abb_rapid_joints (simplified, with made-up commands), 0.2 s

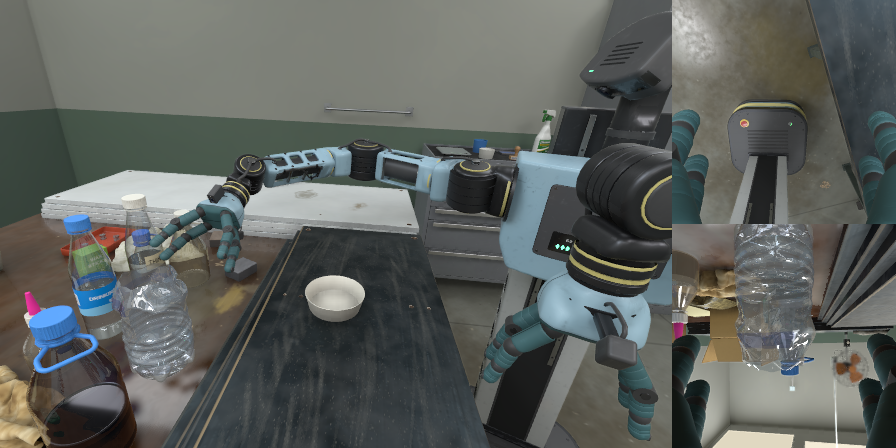R joints 79 107 -82 79 -30 44 25, 476 -631 162, 89 19 -41, -20 98 1, 112, tips 19 -66 131, 19 66 131, -19 66 131, -19 -66 131. L joints 110 -5 -93 63 -70 94 -22, 467 -86 151, 0 0 -100, 0 -100 0, 112, tips 19 66 131, 19 -66 131, -19 -66 131, -19 66 131. Torso joints 567. Camera 813 -192 440, -82 -41 -39, -46 89 4
T_ROB_R: MoveAbsJ [78.9,106.7,-82.1,79.4,-29.9,43.6,24.8], v10, fine, tool0;
T_ROB_R: g_MoveTo 111.7;
T_ROB_R: Set_thumb [18.6,-65.9,131.2];
T_ROB_R: Set_index [18.6,65.7,131.2];
T_ROB_R: Set_middle [-18.6,65.7,131.2];
T_ROB_R: Set_ring [-18.6,-65.7,131.2];
T_ROB_L: MoveAbsJ [109.6,-4.5,-93.4,63.0,-70.4,94.4,-22.2], v10, fine, tool0;
T_ROB_L: g_MoveTo 111.7;
T_ROB_L: Set_thumb [18.6,66.1,131.0];
T_ROB_L: Set_index [18.6,-66.2,131.0];
T_ROB_L: Set_middle [-18.6,-66.2,131.0];
T_ROB_L: Set_ring [-18.6,66.2,131.0];
Set_torso [567.5];

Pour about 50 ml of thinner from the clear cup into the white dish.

T_ROB_R: MoveAbsJ [82.4,104.5,-87.1,75.5,-22.6,42.6,16.4], v100, fine, tool0;
